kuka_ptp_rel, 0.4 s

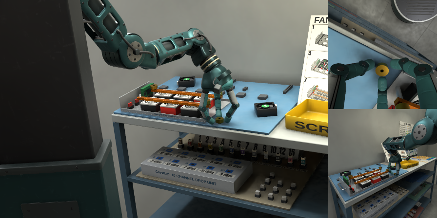R joints 41 25 64 -40 -82 -98, 377 -349 907, -1 0 -100, 49 87 -1, 35, tips 0 -26 152, 22 13 152, -22 13 152. Torso joints 834. Base. Camera -955 -338 1444, 93 11 -35, 8 -99 -11

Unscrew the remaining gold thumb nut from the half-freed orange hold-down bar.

PTP_REL {A1 -0.17, A2 -0.34, A3 6.01, A4 0.28, A5 -4.64, A6 -3.30}
